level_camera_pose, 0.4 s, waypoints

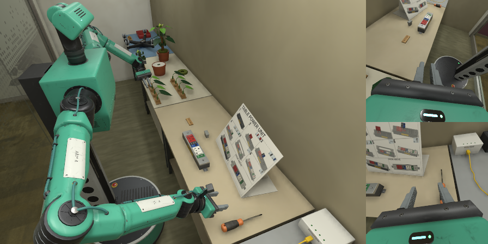R 118 788 475, 72 57 39, 47 0 -88, 56. L -282 734 1370, 41 56 -72, -86 0 -50, 16. Base. Camera 942, -3 62 78, 100 4 0
R530697369572557539547500412056 L429684593541556428414500450016 B500500500

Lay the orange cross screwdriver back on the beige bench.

R524688375568557546555500417056 L430684593
